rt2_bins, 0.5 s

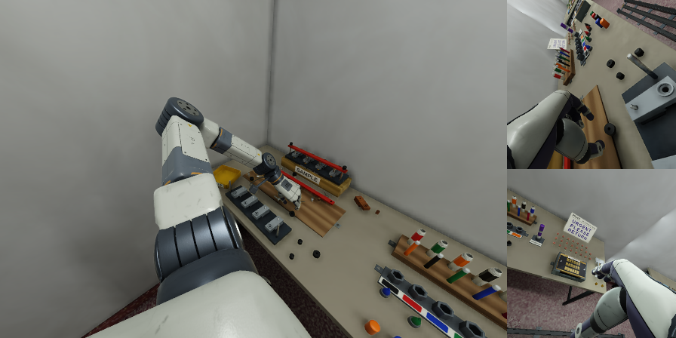R 340 -498 433, 0 0 -100, 100 0 0, 96, tips 15 -12 123, 21 106 124, 4 106 125, -13 107 122, -28 104 102. L 423 467 64, 31 9 -95, -43 90 -6, 24, tips 15 -20 124, 15 -73 125, 6 -43 74, -10 -41 66, -22 -40 59. Base. Head 67 36. Camera 84 80 610, 32 74 -59, 92 -40 0

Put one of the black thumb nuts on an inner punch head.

0 128 128 128 128 128 128 0 128 128 128 128 128 128 128 128 128 128 128 128 128 128 128 134 126 115 131 121 132 200 127 128 129 127 125 129 128 128 128 128 128 128 128 128 129 128 128 128 128 128
